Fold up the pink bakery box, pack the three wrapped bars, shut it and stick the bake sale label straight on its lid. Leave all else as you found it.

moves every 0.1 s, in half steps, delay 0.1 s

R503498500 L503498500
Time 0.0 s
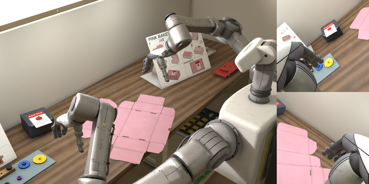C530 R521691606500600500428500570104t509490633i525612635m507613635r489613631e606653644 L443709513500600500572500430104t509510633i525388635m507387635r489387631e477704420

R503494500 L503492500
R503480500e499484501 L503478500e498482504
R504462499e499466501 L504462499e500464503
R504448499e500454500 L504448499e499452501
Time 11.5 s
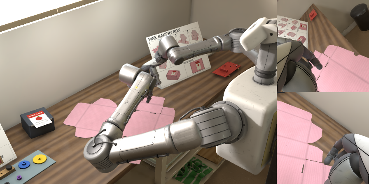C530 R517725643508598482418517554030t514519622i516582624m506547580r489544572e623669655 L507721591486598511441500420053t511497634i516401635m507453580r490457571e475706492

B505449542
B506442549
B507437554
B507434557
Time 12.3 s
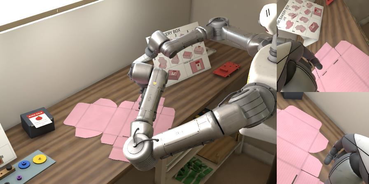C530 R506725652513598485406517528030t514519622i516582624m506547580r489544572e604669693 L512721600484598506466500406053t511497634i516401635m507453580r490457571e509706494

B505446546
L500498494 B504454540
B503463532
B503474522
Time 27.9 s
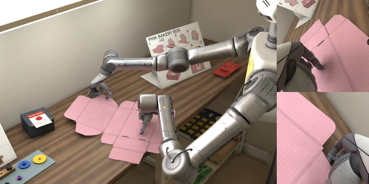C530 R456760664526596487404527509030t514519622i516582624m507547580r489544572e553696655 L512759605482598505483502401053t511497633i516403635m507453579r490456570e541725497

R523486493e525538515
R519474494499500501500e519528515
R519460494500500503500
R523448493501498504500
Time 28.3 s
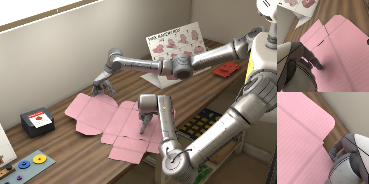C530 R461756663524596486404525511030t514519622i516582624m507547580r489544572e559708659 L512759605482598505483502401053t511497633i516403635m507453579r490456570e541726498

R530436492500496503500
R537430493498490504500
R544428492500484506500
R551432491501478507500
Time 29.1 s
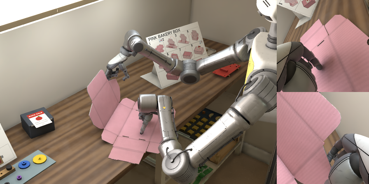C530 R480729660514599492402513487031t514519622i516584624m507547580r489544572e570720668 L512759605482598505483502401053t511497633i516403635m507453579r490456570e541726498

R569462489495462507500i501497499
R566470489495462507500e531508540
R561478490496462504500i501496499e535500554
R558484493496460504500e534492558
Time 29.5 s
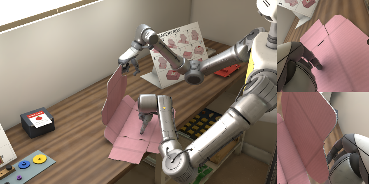C530 R493722658509599494408506461030t514519622i516584623m507547580r489544572e577724675 L512759605482598505483502401053t511497633i516403635m507453579r490456570e541725498

R551492494496460501500i500497500e531490555
R544498495496462501500e528484555
R537502496493462501500e526480552
R530504500492460500500e519474548
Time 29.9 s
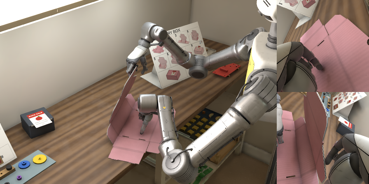C530 R504720657508600495422503437030t514519622i516582623m507547580r489544572e585722687 L512759605482598505483502401053t511497633i516403635m507453579r490456570e541725498

R521504503490460498500e510468544
R513504502492462497500i500498500e502460541
R500504506493462495500e487454530
R487504509495462494500
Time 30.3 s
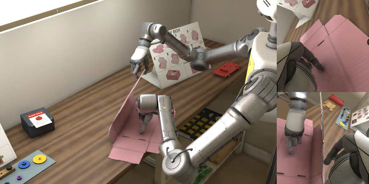C530 R508721657511599493443501418030t514519622i516581623m507547580r489544572e588716696 L512759605482598505483502401053t511497633i516403635m507453579r490456570e541725497

R473506508496462496500i500499500e458452498
R462512505496462496500e452442495
R458524498499462496500i500501501e444448480
R458538489499464496500e440462463
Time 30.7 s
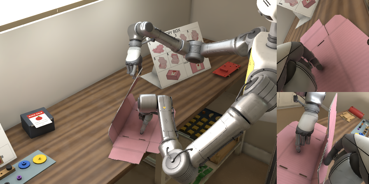C530 R502723658517598494468500405029t514519622i517580623m507547580r489544572e580705697 L512759605482598505483502401053t511497633i516403635m507453579r490456570e541725498

R462552475499468496500i500502501e444466459
R468562467500472497500i500502500e451476455
R476568465500478497500e460492450
R485570465502484496500i500503500
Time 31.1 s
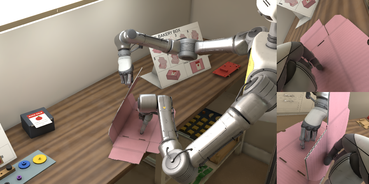C530 R495734653521598497490499400029t514519622i517580623m507547580r489544572e569698689 L512759605482598505483502401053t511497633i516403635m507453579r490456570e541725498

R492566470
R501556475501498501500i499504501
R514540482503500506500
R525524489505500509500i499505502
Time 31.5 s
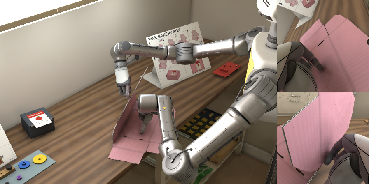C530 R493745648522597498496499400029t514519622i517580622m507547580r489544572e565701682 L512759605482598505483502401053t511497633i516403635m507453579r490456570e541725498

R533516489508502512500i499504502
R536508489506504513500
R539510489508506512500
R537512488509506510500
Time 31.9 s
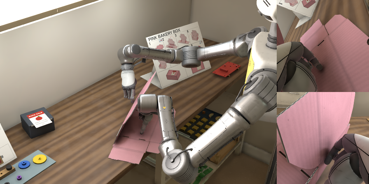C530 R499748646514599502493503400031t514519622i516584624m507547580r489544572e573708687 L512759605482598505483502401053t511497633i516403635m507453579r490456570e541725498

R536516489510504508500i500502500
R530518489510504505500i500501500
R525516491508504503500
R520514493506502500500
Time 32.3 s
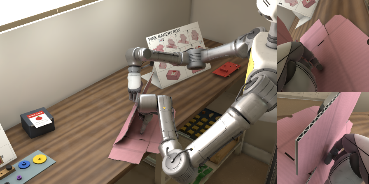C530 R505751644508599509489510401030t514519622i516583623m507547580r489544572e580713691 L512759605482598505483502401053t511497633i516403635m507453579r490456570e541725497

R514510495
R511508498501500499500i500501501
hold
hold
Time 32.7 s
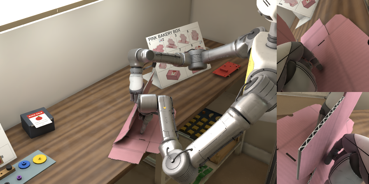C530 R506751644508599510487511402030t514519622i516583623m507547580r489544572e582715692 L512759605481598505483502401053t511497633i516403635m507453579r490456570e542725497

hold
Re497488508
R506508497e493462528
R506506497501498499500e491440541
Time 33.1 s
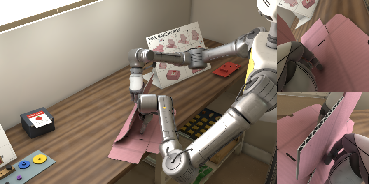C530 R506751644508599510487511402030t514519622i516582623m507547580r489544572e582714693 L512759605481598505483502401053t511497633i516402635m507453579r490456570e542725497

Re489430542
Ri500503502e488428535
R506508500e486426529
Re485430522
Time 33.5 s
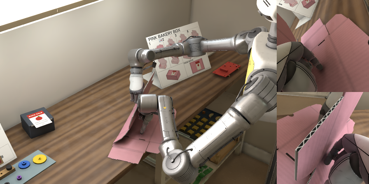C530 R506751644508599511487512402030t514519622i516582623m507547580r489544572e580700701 L512759605481598505483502401054t511497633i516402635m507453579r490456570e542726497

Ri499504502
R506508500
hold
hold
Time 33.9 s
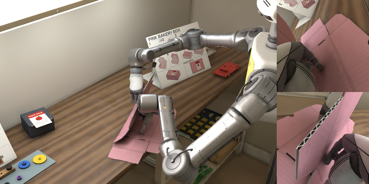C530 R506751644508599510487511401030t514519622i516582623m507547580r489544572e578690705 L512759605481598505483502401053t511497633i516402635m507453579r490456570e541726497

R491498502496498496500
R475488509489496491500
R458484513488496487500
R448486520492498483500i500503501
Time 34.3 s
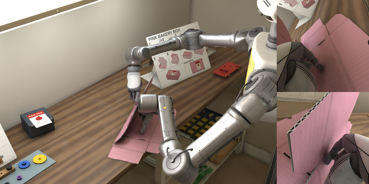C530 R503749645512599505489507401031t514519622i516584624m507547580r489544572e576690703 L512759605482598505483502401054t511497633i516402635m507453579r490456570e541726497

R446492527497502481500
R454498539500510482500i500499499
R476506560501520486500i500497499e478486479
R494508580500528492500i500497499e505488514
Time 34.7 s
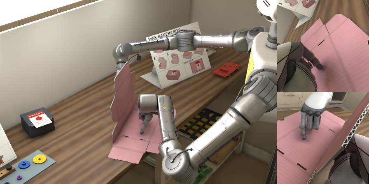C530 R493748652525597501485505401031t514519622i516585624m507547580r489544572e566687692 L512759605482598505483502401053t511497633i516402635m507453579r490456570e541726498

R515506594503532497500
R529502595504534502500
R547494576504534507500
R560484551505534512500
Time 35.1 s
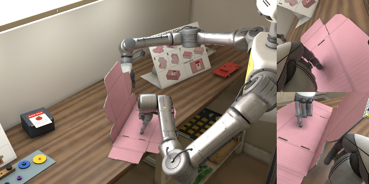C530 R497749671527596496463507407030t514519622i516583624m507547580r489544572e573686701 L512760605482598505483502401053t511497633i516402635m507453579r490456570e541725498

R568484519505534512500
R570490494504534510500
R571500465504534510500
R572508446501534510500 L499520496
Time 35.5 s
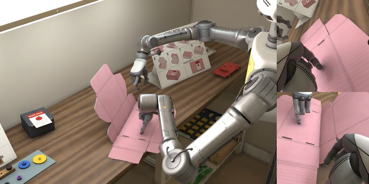C530 R511746674517598495440506420030t514519622i516583624m507547580r489544572e596684719 L512760605482598505483502401054t511497633i515402635m507453579r490456570e541725498

R574512436498536510500 L496506496494498497500
R574512433492536510500 L490492495493500495500
R573510432492534510500 L473488494494506497500
R574510430492534510500 L459488494496510496500t500501500i501500500m500500502r500500501
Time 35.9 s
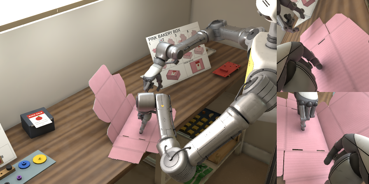C530 R526749661508599490421500438030t514519622i516583624m507547580r489544572e614685726 L510759605484599502483499402052t511496634i516402636m507453579r490456570e540724498

R570512426492536510500 L456492493499512496500
R561516421492536510500 L462498494499510496500m500500501
R545522419494536508500 L476508495499506499500
R533526414494536508500 L489516497
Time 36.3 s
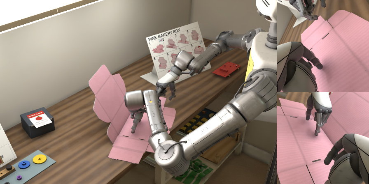C530 R539751645497599484408491461030t514519622i516583624m507547580r489544572e628700724 L502758604487599502475498403053t511496634i517401636m507453580r490456571e534718500

R521526419495532507500 L497514497
R512524427498528504500 L499510496500500500500i499500500
R506520441501522501500
R504514453501516501500
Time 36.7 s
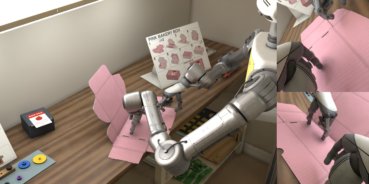C530 R543756629490598483402487482030t514519622i516583624m507547580r489544572e631726709 L501759604487599503474500403053t511496634i517401635m507453580r490456571e534718500

R504508475501508501500
Li499501500
R500502500
hold
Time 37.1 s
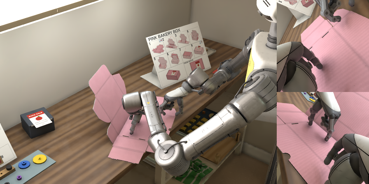C530 R544757625488598484402486488030t514519622i516583624m507547580r489544572e630734702 L501759604488599504474500404053t511496634i517401635m507453580r490456571e534718500

hold
L500512497
L500518497i498501500
L500520497
L499522499
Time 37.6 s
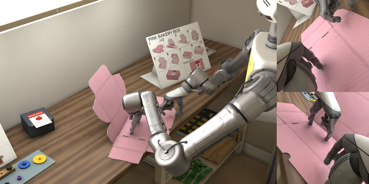C530 R543757625488598484402486487030t514519622i516583624m507547580r489544572e630734702 L501759604488599504474501404053t511496634i516401635m507453580r490456571e535718500

L499522499
hold
L499524499i500501501
hold
Lt500499501
hold
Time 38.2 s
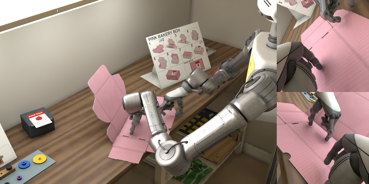C530 R544757625488598484402486487030t514519622i516583624m507547580r489544572e630734702 L501759604488599505473501404054t511497633i516402636m507453580r490456571e535718500

hold
hold
R500514500500502500500
R501526499 Lt500498500i500499500
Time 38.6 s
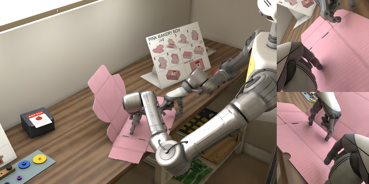C530 R543758625488598484402486487030t514519622i516583624m507547580r489544572e630734702 L501759604487599505474501404053t511497634i516402636m507453580r490456571e535718500

R501524499
R499516501 L499524496
R494510503
R489504502 Li501499500
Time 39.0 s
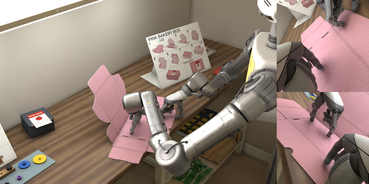C530 R544762625488598484402486488030t514519622i516583624m507547580r489544572e632735700 L501759604487599504474501404053t511497634i516401635m507453580r490456571e535718500

R484502503e483492505
R486500505e484492506 Li501500500
R488498505e490494504 Lt500499500
R491492505500500500500t501505500e491496502
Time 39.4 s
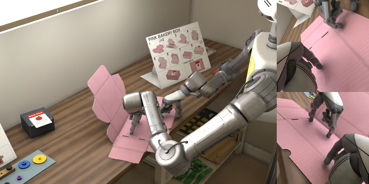C530 R542762625488598484402486488034t514515622i516583624m507547580r489544572e630734701 L501759604487599504474501403053t511496634i516401635m507453580r490456571e534718500

R493482504t501506500e490494504
R494472503t501508500e484490506 Li502501501
R491462502500500503500
R486456505t502509499
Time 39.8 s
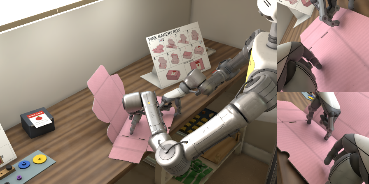C530 R541758626488598484402486489031t514517623i516583624m507547580r489544572e628733702 L501759604487599504474501403053t511496634i515401635m507453580r490456571e534718500

R477452507500502506500t500500499
R471452510500502508500 Lt500500499i503502501
R463458512498500510500t499497500 Lt500501500
R454466515498500510500
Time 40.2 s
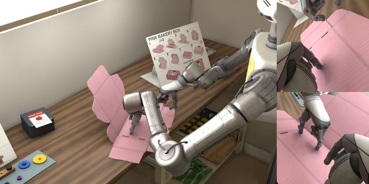C530 R535748627483597484402481489029t515520622i516583624m507547580r489544572e623731703 L501759604487599504474501403053t511496633i515400635m507453580r490456571e535718500

R447476516498502510500 Lt500500501
R444486516500502508500 Li503502501
R447502510500506508500 Li503502501
R452514503500508506500e483512481
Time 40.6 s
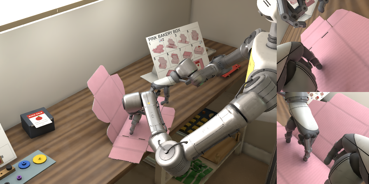C530 R523744630477596483404475491030t514519622i516583624m507547580r489544572e617728704 L501759604487599504475501403053t511496634i516401636m507453580r490456571e535718500

R459522502500506503500e484508485
R463524507
R470524508
R477522507 Li504503500
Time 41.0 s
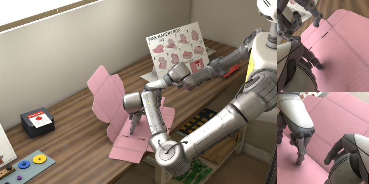C530 R515748631475596484404474494030t514519622i516583624m507547580r489544572e614730701 L501759604487599504475501403053t511496634i516401636m507453580r490456571e535718500

R486516505 Lt500501499
R493508501
hold
R500500500
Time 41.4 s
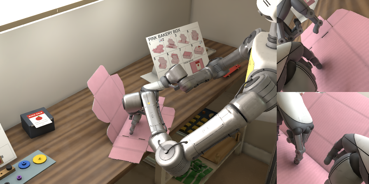C530 R512751632475595484404474494030t514519622i516583624m507547580r489544572e613730700 L501760604487599504475501403054t511497633i516401635m507453580r490456571e535718500

Lt500500501
hold
Li504504502
R501500499
R526502493500498497500
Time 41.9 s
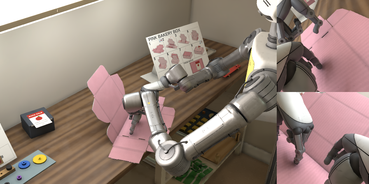C530 R512751632475595484404473494030t514519622i516583624m507547580r489544572e613730700 L501759604487599504475501403053t511497634i516401635m507453580r490456571e535718500

R557504486500496492500
R583506482502494487500
R596508481502492485500e534492520 Li504504501
R590512481501492486500
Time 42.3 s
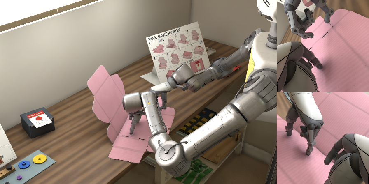C530 R525752629481597484403479491030t514519622i516583624m507547580r489544572e618731701 L501759604487599504475501403053t511497634i516401636m507453580r490456571e535718500

R577518481501494489500
R559522485
R545524487
R525516491
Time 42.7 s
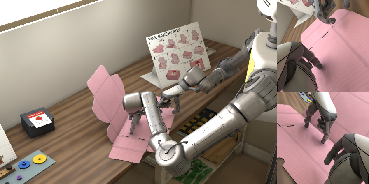C530 R541756626487598484402485488030t514519622i516583624m507547580r489544572e627732703 L501759604487599504475501403053t511497634i516401636m507453580r490456571e535718500

hold
hold
R500500500
R500500500501500499500 Li504505500
Re479474522
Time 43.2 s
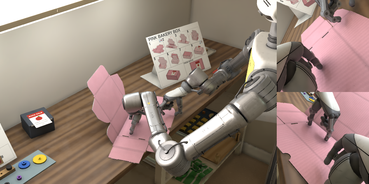C530 R543758625488598484402486487030t514519622i516583624m507547580r489544572e630733702 L501759604487599504475501403053t511497634i516401636m507453580r490456571e535718500

Re464448543
R500500500e456434550 Li503505501
Re455432546 Lt500500499
Re453430540
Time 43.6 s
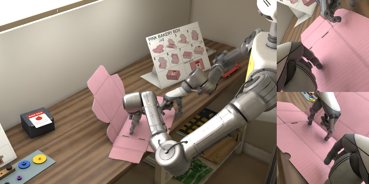C530 R543758625488598485402486487030t514519622i516583624m507547580r489544572e624725709 L501759604487599504475501403054t511497634i516401635m507453580r490456571e535718500

Re466448528
hold
Lt500500501i503505502
L504524496
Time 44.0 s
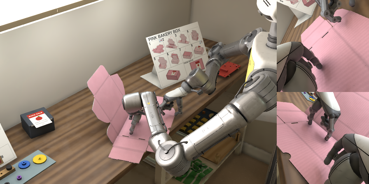C530 R543758625488598485402486487030t514519622i516583624m507547580r489544572e617715714 L500760604487599505475501403054t511497633i516401635m507453580r490456571e535718500

Li503505502
R500500500 Lt500499500
R499510501
R499522501499498499500
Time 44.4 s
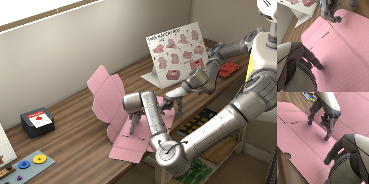C530 R543758625488598485402486487030t514519622i516583624m507547580r489544572e617715714 L501759604487599505475502403054t511497634i516402636m507453580r490456571e535718500

R499524501
R500520503500500500500 Li504505500
R496512501
R490504501 Lt500499501
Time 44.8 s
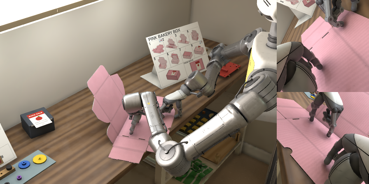C530 R543762626488598484402486487030t514519622i516583624m507547580r489544572e619716714 L501759604487599505475501403054t511497633i516401636m507453580r490456571e535718500

R486502502
R483502505
hold
R491504505t501505501 Lt500499500
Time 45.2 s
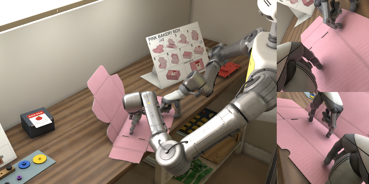C530 R540762626489598484402487487035t514514622i516583624m507547580r489544572e617716713 L501759604487599504475501403054t511497634i516401635m507453580r490456571e535718501

Rt501507501
Rt501508501
Rt501509500
R493500504t501510500 Lt500498500
R491494505t502510500 Li504505502
R491484505t502511500
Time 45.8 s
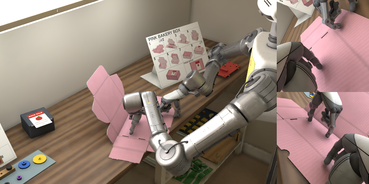C530 R540762626489598484402487487035t514514623i516583624m507547580r489544572e617716713 L500759604487599504475501403054t511497634i516401635m507453580r490456571e535718501

R491474502500496503500t502512499e487476512
R487464504t502513498
R483458505500500503500t502514498
R486466502500500503500t503514497
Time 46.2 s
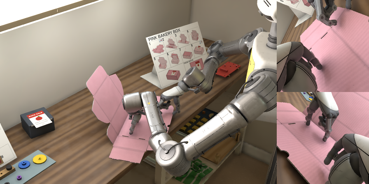C530 R539756627488598483402486486035t514514624i516583624m507547580r489544572e615712715 L500759604487599505475501403053t511497634i515401636m507453580r490456571e535718500

Rt503515497
R494494500t503515497
Rt503515497
Li505505500
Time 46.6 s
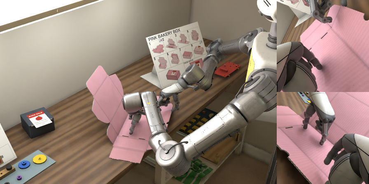C530 R538753628487598483402485486032t514517623i516583624m507547580r489544572e614710716 L500759604487599505475501403053t511497634i515401636m507453580r490456571e535718500

Rt503515497
Rt503515497 L506526495i506505500
hold
R483486502501500504500
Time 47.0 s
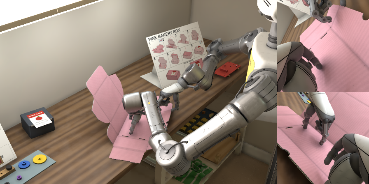C530 R538753628487598483402485486030t514519622i516583624m507547580r489544572e614710716 L500759604487599504475501403054t511498634i517401635m507453580r490456571e535718500

R467468508500498508500t502513498 Li504505502
R453458513498498510500 Lt500497500
R444460516498500510500t502512498
R440472517498500510500
